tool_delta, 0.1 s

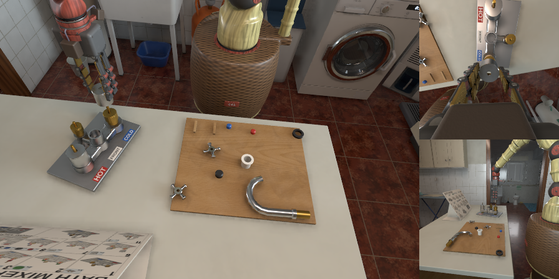R -271 486 528, 1 100 1, -97 1 24, 46. Camera 686, 4 80 60, 100 -5 0

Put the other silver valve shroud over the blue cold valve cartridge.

R500500507500500500493
